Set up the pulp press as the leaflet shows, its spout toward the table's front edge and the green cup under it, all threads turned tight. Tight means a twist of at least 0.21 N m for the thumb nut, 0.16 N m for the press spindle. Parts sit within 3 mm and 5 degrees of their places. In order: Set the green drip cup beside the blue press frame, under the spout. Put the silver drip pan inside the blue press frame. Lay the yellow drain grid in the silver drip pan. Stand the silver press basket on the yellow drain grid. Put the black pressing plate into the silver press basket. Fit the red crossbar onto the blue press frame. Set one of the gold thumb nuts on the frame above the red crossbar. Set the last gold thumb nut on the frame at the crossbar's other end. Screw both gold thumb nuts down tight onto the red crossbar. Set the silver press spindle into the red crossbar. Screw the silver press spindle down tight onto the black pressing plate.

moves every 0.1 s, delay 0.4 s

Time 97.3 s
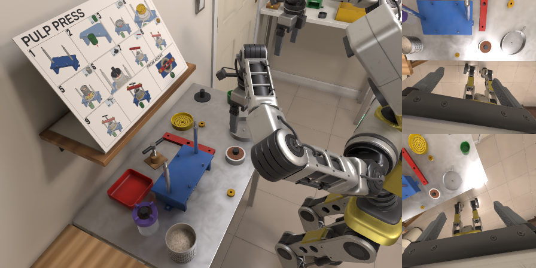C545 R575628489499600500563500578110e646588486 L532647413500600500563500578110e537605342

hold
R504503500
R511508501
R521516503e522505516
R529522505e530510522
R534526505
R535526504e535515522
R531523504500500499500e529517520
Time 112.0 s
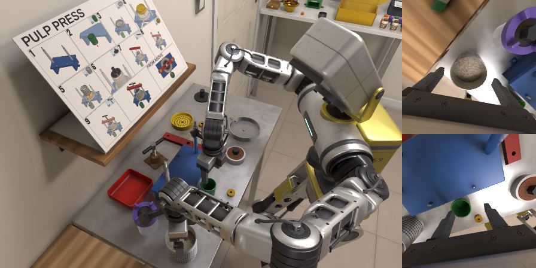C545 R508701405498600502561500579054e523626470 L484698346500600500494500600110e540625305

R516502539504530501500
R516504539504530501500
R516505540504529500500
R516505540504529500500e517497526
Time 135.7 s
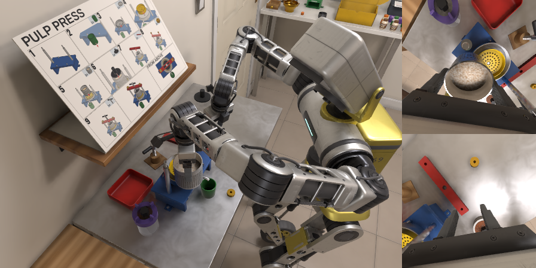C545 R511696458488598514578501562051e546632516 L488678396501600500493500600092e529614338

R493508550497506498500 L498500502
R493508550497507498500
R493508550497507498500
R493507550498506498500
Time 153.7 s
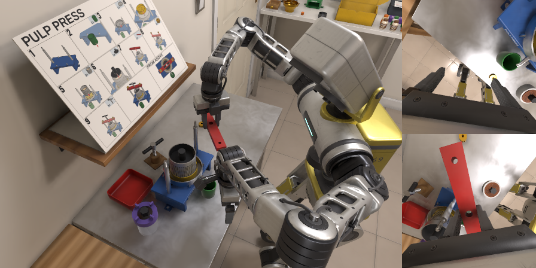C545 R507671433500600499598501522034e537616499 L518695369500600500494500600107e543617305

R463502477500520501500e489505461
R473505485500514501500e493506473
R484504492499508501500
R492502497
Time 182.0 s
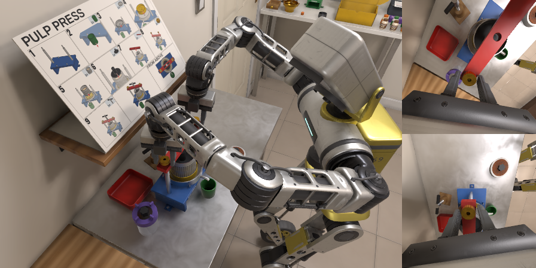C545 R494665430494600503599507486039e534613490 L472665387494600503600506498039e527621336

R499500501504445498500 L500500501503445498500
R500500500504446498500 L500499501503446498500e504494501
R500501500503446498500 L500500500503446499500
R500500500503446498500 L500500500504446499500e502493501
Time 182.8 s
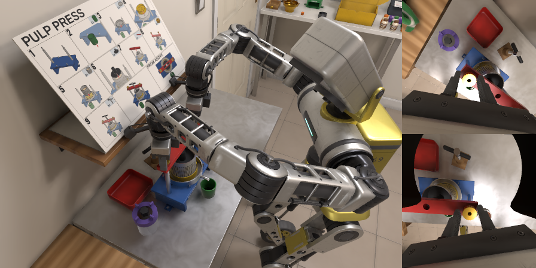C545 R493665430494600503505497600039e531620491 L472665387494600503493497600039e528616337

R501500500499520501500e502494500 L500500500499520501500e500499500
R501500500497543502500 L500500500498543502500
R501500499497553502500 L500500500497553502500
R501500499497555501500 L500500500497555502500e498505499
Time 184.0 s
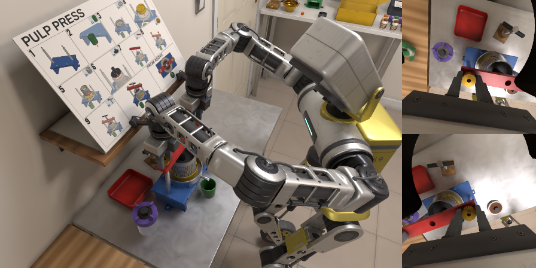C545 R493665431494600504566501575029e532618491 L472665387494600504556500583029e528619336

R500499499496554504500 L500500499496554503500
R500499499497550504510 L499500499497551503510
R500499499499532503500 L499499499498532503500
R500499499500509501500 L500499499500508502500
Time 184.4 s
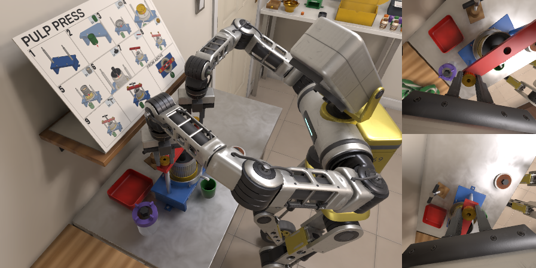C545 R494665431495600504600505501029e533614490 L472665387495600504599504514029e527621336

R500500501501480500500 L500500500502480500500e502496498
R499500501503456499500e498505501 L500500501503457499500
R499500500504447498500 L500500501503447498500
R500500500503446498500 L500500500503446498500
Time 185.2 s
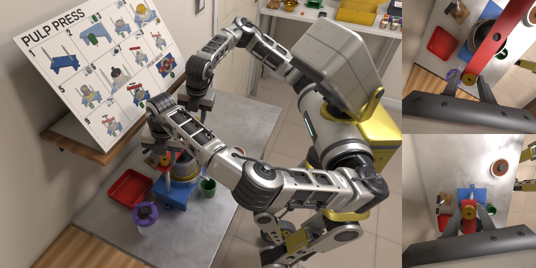C545 R493664430493600503599507485039e534614490 L472665387494600503600506498039e527621336

R500500500503446498500 L500500500504446498500
R500500500503446498500 L500500500503446498500
R500500500504446498500 L500501500503446498500e502493502
R500500500504446498500 L500500500503446498500
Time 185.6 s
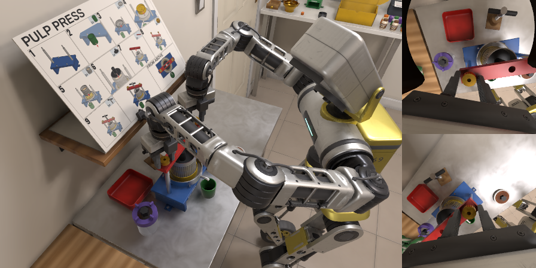C545 R494665430493600503577503563039e532617491 L472665387494600503569502573039e528619337

R500500500503445498500 L501499500503445498500
R500501500503449498461e499504500 L500500500503449498461e503494502
R500500500502468499500 L500500500502468499500
R501500499501492500500 L500499500501492500500
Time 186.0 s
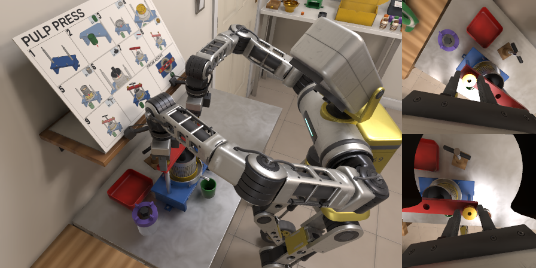C545 R493665430494600503506497600039e531620491 L472665387494600503493496600039e528616337

R500500500499521501500 L500499500499521501500
R500500500498543502500 L500499500498543502500
R501500499497553502500 L500499500497553502500e498505498
R501500499497554502500 L500499500497555502500
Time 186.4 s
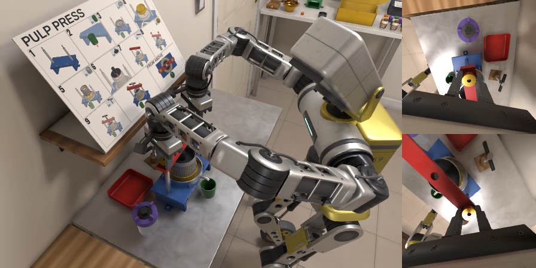C545 R493665430494600503441494580029e530622492 L472665387494600503431494572030e529614338

R501500499496554502500e503493500 L500499500497554502500
R501500499496555502500 L500499500497554502500e499503500
R501500499496555502500 L500499500496555502500
R500499499496554502500 L500499499496555503500
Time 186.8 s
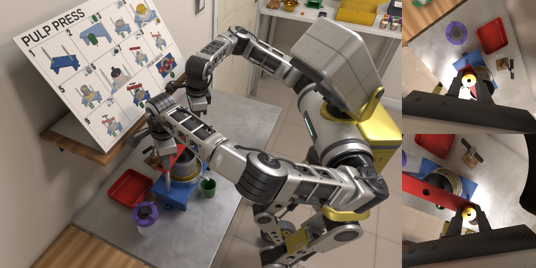C545 R493665431494600503490496599029e531621491 L472665387494600503477495597030e529616337

R500499499496554503500e504491500 L500500499497554503500e499504498
R500499499496555503500 L500500499496554502500
R500499499496555503500 L500500499496554503500
R500499499496554504500e505491501 L500500499496554503500e499502498
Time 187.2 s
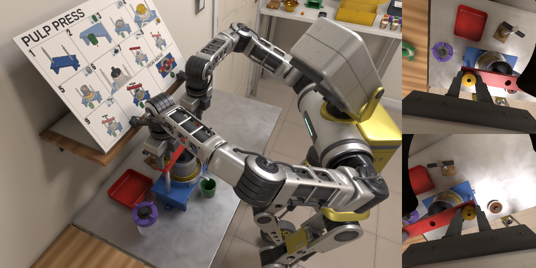C545 R494665431494600504567501575029e532618491 L472665387495600504557500582029e528618337

R500499499496554504500 L499500499496555504500
R500499499496551504500 L499500499497551504500
R500499499498531503500 L499500499498531503500
R500499499500511501500 L499500499500511502500
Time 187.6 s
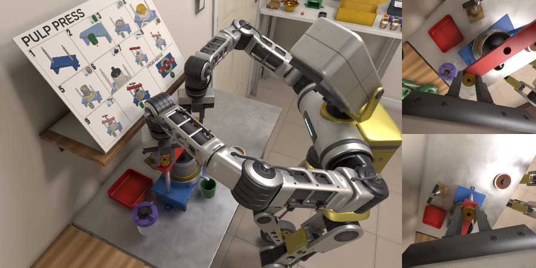C545 R494665431495600504600505501029e533615490 L472665387495600504599504514029e527621336

hold
hold
R500499499500500501510 L499500499500500501510
R500499499501496501500 L499500499501497501500
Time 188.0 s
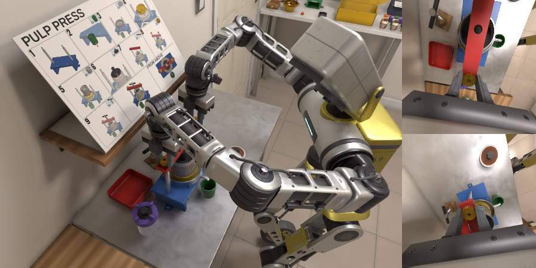C545 R494665431494600503578506438029e535612490 L472665387495600503586506448030e526622336

R500499500502477500500e500500500 L499500500502478500500e503495499
R500500501503457499500 L500500501503456499500
R500500501503448498500 L500499501503447499500
R500501500503446498500 L500500500503446498500e502495500
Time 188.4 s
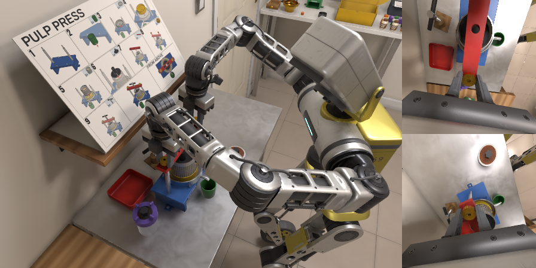C545 R494665430494600503576506436039e535612490 L472665387495600503584506446039e526623336

R500501500504445498500 L500500499503446498500
R500500500504445498500 L500500500503446498500
R500500500503446498500e498505500 L500500500503445498500e502495501
R499500500503446498500 L500500500503445498500
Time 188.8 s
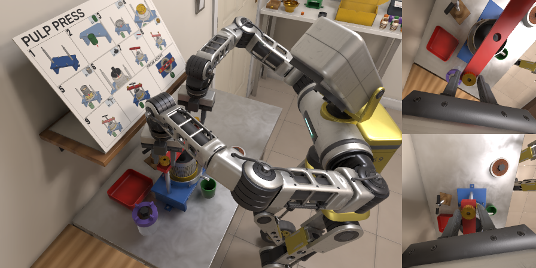C545 R494665430494600503599507485039e534614491 L472665387494600503600506498039e527621336

R500500500504446498500 L501500501504446498500
R500500500504446498500 L500500501504446499500e502494501
R500500500503445498500 L500500500503446498500
R500500500503445498500 L500499500503446498500e503493503
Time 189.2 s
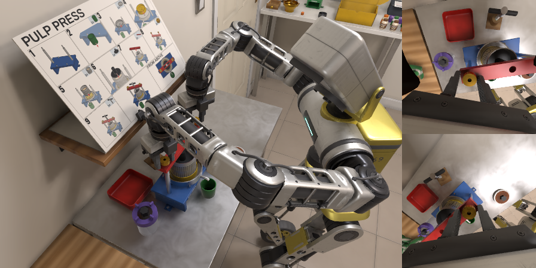C545 R493665430494600503577503563039e532617491 L472665387494600503569502573039e527619337

R500500500503446498500e499503500 L500500500503445498500
R500500500503450498461 L500500500503449498461
R500500500502468499500 L500500500502468499500
R500500500501491500500 L500500500501492500500
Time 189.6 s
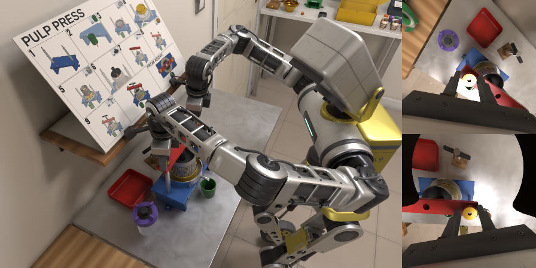C545 R494665430494600503505497600039e531621491 L472665387494600503493496600039e528617337

R500500499499520501500 L500500500499521501500
R500500499498544502500 L500500500498543502500e498503498
R500500499497553502500 L500500500498553502500
R500500499496554502500 L500500500497555502500
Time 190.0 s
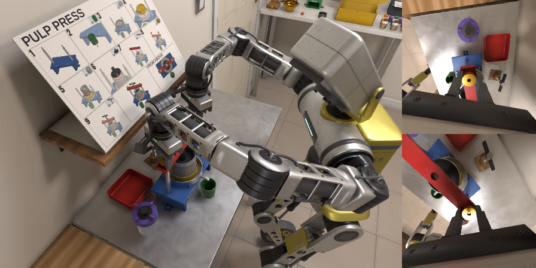C545 R493665430494600503441494581029e530622492 L472665387494600503431494572029e529615338

R500500499496554502500e503492500 L500500500497554502500e498504499
R500500499496555502500 L500500500497554502500
R500500499496555502500 L500500500496555502500
R500500499496554503500 L500500499496555502500e498504501
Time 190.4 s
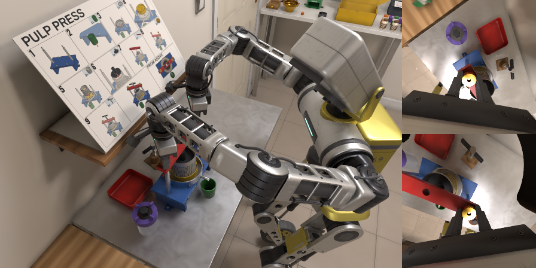C545 R493665431494600504490496599029e531621491 L472665387494600503477495597029e529616337

R500500499496554503500 L500500499496554503500
R500500499496555503500e505491500 L500500499496554503500
R500500499496555503500 L500500499496555503500
R500500499496554504500 L499500499496555504500e500501499
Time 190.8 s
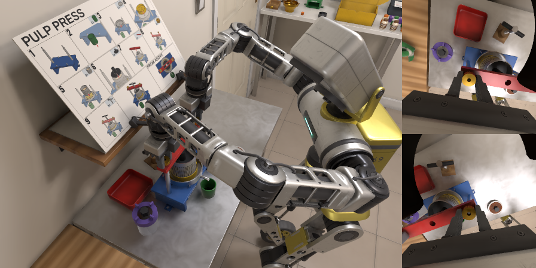C545 R493665431494600504567501575029e532618491 L472665387495600504557500582029e527619336

R500499499496554504500 L499500499496554504500
R500499499497551504510 L499500499497550504510
R500499499499532503500 L499500499499532503500
R500500499500508501500 L500500500500509502500
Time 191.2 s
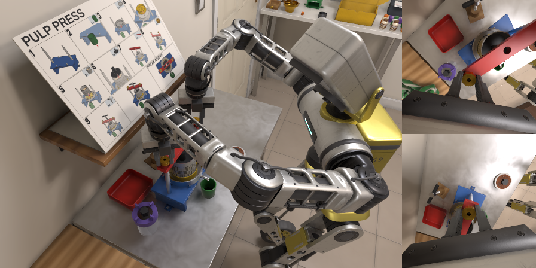C545 R494665431495600504600505501029e533615490 L472665387496600504599504514029e527621336

R499500501501480499500e500501501 L500499501501480500500e502495500
R499500501503457499500 L499499501502456499500
R500500500503447499500 L500500500503447498500
R500500500503445498500 L500501500504446498500e502495499
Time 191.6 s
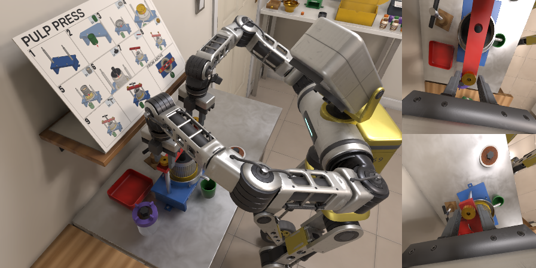C545 R494665430494600503578507438039e535612490 L472665387495600503585506448039e526623336

R500500501504446498500 L500500500503445498500
R500500500504446498500 L500499500503445498500
R500501500504445498500e498506500 L500500500503446498500e502495500
R500500500503446498500 L500500500503446498500
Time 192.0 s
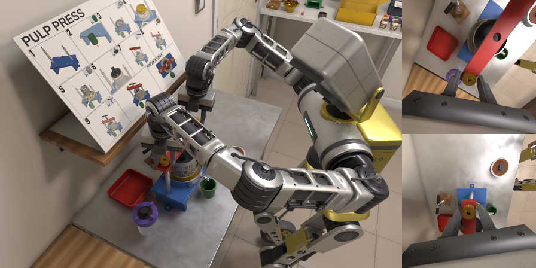C545 R493665430493600503599507485039e534614491 L472665387494600503600506498039e527621336

R501500500503446498500 L501500500503446498500
R500500500504445498500 L500500500503446499500e503494500
R499500500504445498500 L500500500503445499500
R500500500503446498500e498504500 L500500500504445498500e503494502
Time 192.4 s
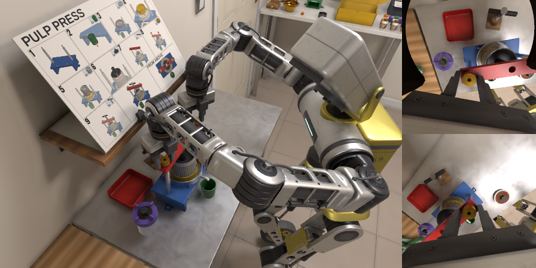C545 R493665430493600503577503563039e532617491 L472665387494600503569502573039e528619337

R500500500503446498500 L500500500504446498500
R500500500503449498461 L500500500503450498461
R500500500502468499500 L500500501502468499500
R500500500501492500500 L500500500501491500500
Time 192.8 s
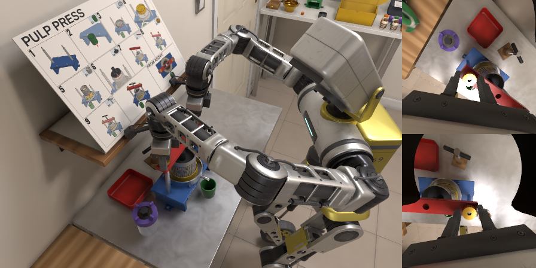C545 R494665430493600503505497600039e531621491 L472665387494600503492497600039e528617337

R500500499499521501500 L500500500499521501500e500499499
R500500499498544502500 L500500500498544502500
R500500499497553502500 L500500500497553502500
R500500499497554502500e503492500 L500500500497554502500e498505499
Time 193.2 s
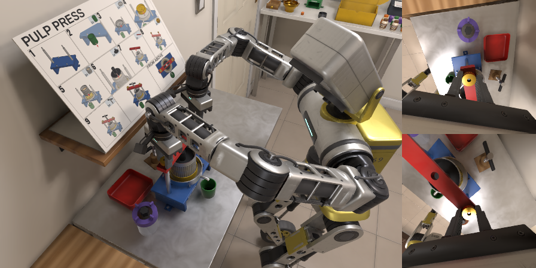C545 R493665431494600503441494580029e530623492 L472665387494600503431494572029e529615338

R500500499496554502500 L500500500497554502500
R500500499496554502500 L500500500497555502500
R500500499496554502500 L500500500496555502500e499504500
R500500499496555503500e505491501 L500500499496554502500
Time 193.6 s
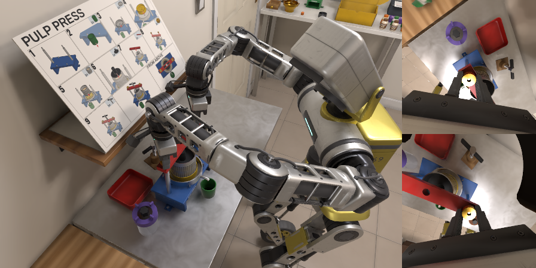C545 R493665431494600504490496599029e531621491 L472665387494600503477496597029e528616337

R500500499495555503500 L500500499496554502500
R500500499496554503500 L500499499496554503500
R500500499496554503500 L500499499496555503500e499502500
R500500499496554504500 L500499499496555504500
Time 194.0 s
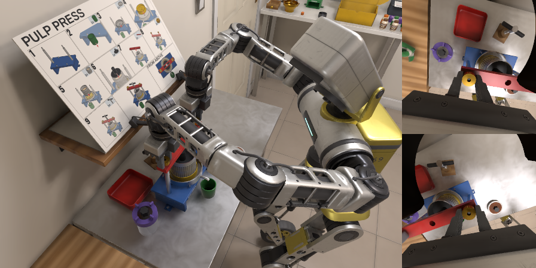C545 R493665431494600504566501575029e532618491 L472665387494600504557500582029e528619336

R500500499497555504500e505490499 L499499499496554504500
R500499499497551503500 L499499499497550504500
R500499499498531503500 L499499499498532503500
R500499499500511502500
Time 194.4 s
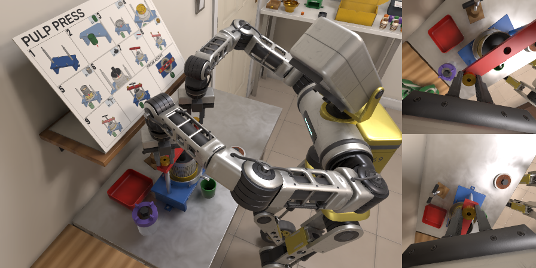C545 R494665431495600504600505501029e533615491 L472665387496600504599504514029e527621336

hold
hold
R500499499501500501510 L499499499501500502510
R500499499501497501500 L499499499501497501500
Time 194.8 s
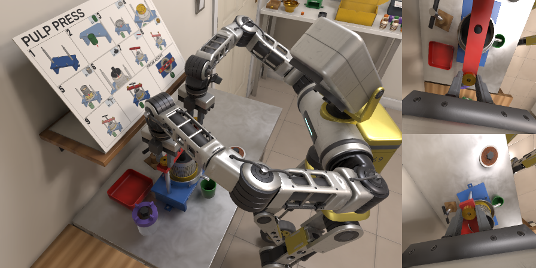C545 R494665431494600502578506438029e535612491 L472665387495600503585505448029e526623336

R500500499502477500500 L499500499502478500500e502495499
R499501501503456499500 L500501501502457499500
R499500501503447498500 L500500501503447499500
R500500500504446498500e497506501 L500500501503446498500e502495500
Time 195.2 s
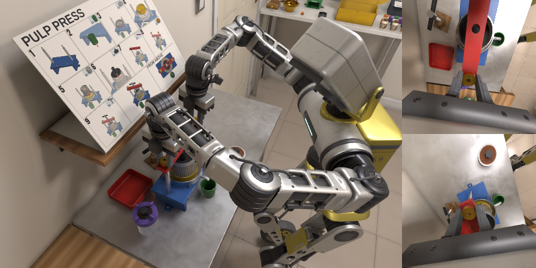C545 R494665430494600503577506436039e535612490 L472665387495600503584506447036e526623336

R500500500504446498500 L500500499503446498500
R500500500503446498500 L500500500503445498500
R500501501503446498500 L500500500503445498500e503496500
R500500500504445498500 L500500500503446498500
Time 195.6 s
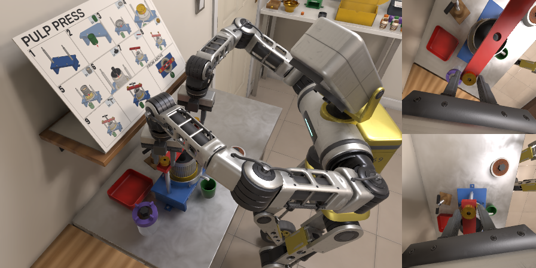C545 R493665430494600503599507486039e533615491 L472665387494600503600506498039e527621336

R500499500504445498500e498504500 L501500501504446498500e503494501
R500500500503446498500 L500500500504446499500
R500500500503446498500 L500500500503446498500
R500500500504446498500 L500500500503445498500e502494502
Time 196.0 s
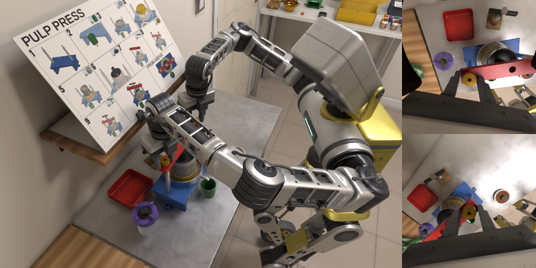C545 R493665430494600503577503563039e532618491 L471665387494600503568502573039e527619337

R500500500504446498500 L500500500503445498500
R500500500503449499461 L501499500503450498461
R500500500502468499500 L500500500502468499500e502496501
R500500499500492499500 L499500500501492500500
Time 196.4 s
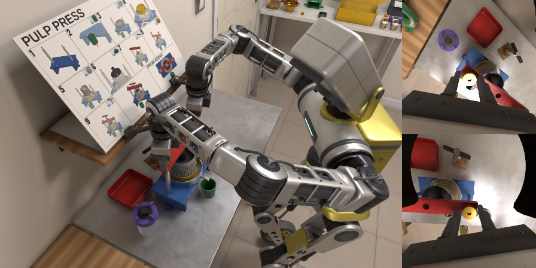C545 R494665430494600503505497600039e531621492 L472665387494600503493496600039e528617337

R500500499499520501500e502495500 L500500500499521501500
R500500499498543502500 L500500500498543502500
R500500499497553502500 L500500500497553502500e498505498
R500500499496555502500 L500500500497554502500
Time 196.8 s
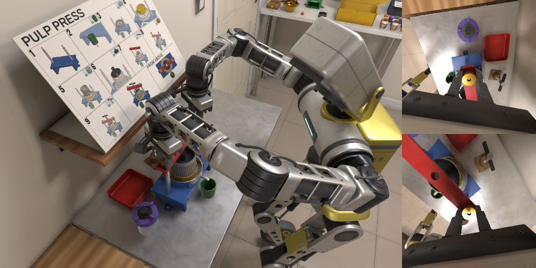C545 R493665431493600503441494581029e530623492 L472665387494600503431494572030e529615338

R500500499496555502500e503492500 L500500500497554502500
R500500499496554502500 L500500500496555502500
R500500499496554503500 L500500500496555502500e499503501
R500500499496555503500 L500500499496554502500
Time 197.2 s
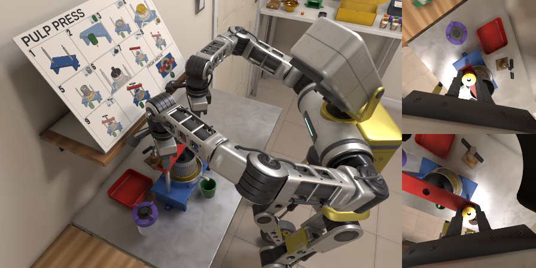C545 R493665431494600504489496599028e531621491 L472665387494600504477495597030e529616337

R500500499495555503500e504492501 L500500499496554502500
R500500499495554503500 L500500499496555503500
R500500499496554504500 L499500499496555503500e500503499
R500500499496554504500 L499500499496554503500
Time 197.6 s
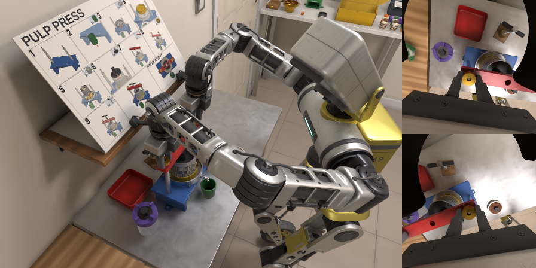C545 R494665431494600504566501575028e532618491 L472665387494600504557500582029e528619336

R500500499496554504500 L499500499496554503500
R500500499497551503510e505490499 L499500499497551503510e500502498
R500500499498532502500 L499500499499532503500
R499499499500509502500 L500500500500508502500
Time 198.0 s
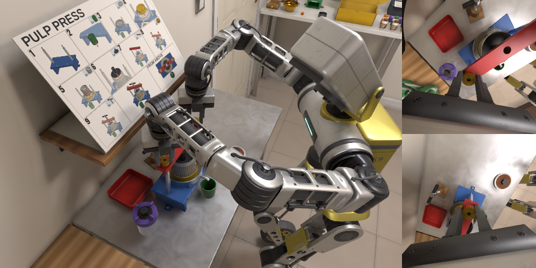C545 R494665431495600504600505501029e533615491 L472665387495600504599504514029e527621336

R500500501502480500500 L500500501501480500500
R500500501503456499500 L500500501503457499500
R500500501503447498500 L500500500503447498500e502495500
R500500500503446498500 L500500500503445498500
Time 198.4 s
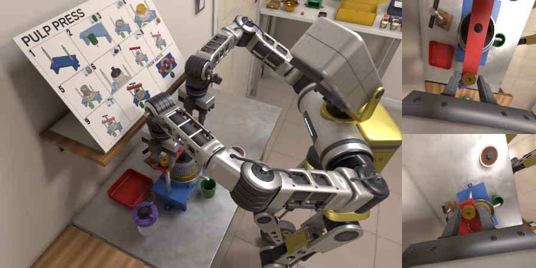C545 R494665430494600503578506438039e535612490 L472665387495600503585506448039e526622336

R499500500504446498500 L500500501503445498500
R500500500504446498500e498505500 L500500500503446498500e502495501
R500500500503445498500 L500500499504446498500
R500500500503445498500 L500499500503446499500e503494500
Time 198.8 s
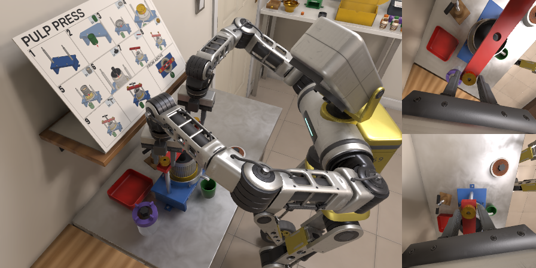C545 R494665430493600503599507485039e533614491 L472665387494600503600506498039e527621336

R500501500504446498500 L500500500503446498500
R500500500504446498500 L500500500503445498500e502494502
R500500500503446498500 L500500500504445498500
R500500500503446498500 L500500501504446498500
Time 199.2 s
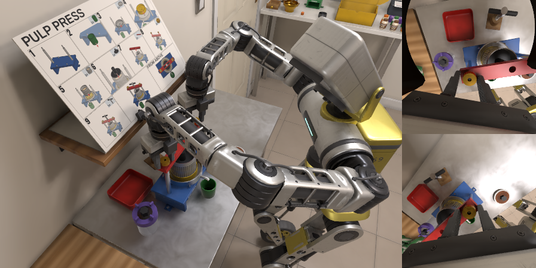C545 R494665430493600503577503563039e532618491 L472665387494600503569502573039e527619336

R500500500504445498500e499504500 L500501500503446498500e503493502
R500500500503449498461 L500500500503449498461
R500500500502468499500 L501499500502468499500
R500500500501492500500 L500500500501492500500
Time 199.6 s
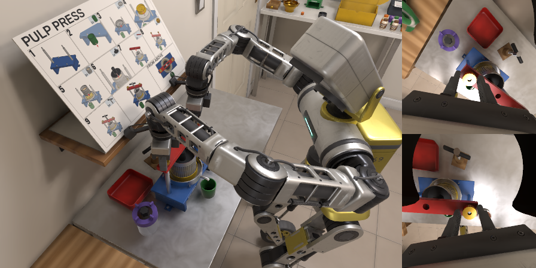C545 R494665430494600503506497600039e531621492 L472665387494600503492496600039e528617337

R500500499499521501500 L500500500499521501500
R500500499497543502500 L500500500498544502500e498504499
R500500499497552502500e503493500 L500500500497553502500
R500500499497555502500 L500500500497554502500
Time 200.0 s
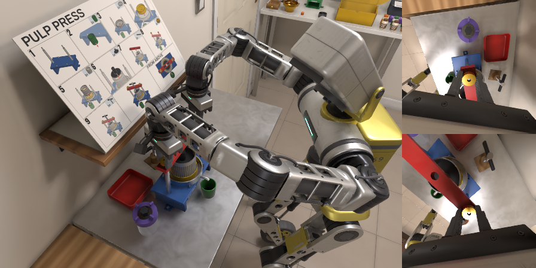C545 R494665431494600503441494580029e530623492 L472665387494600503431494572030e529615338

R500500499497555502500 L500500500497554502500
R500500499496554502500e503492500 L500500500496554502500e498504500
R500500499496554503500 L500500500496555502500
R500500499496555503500 L500500499496555502500
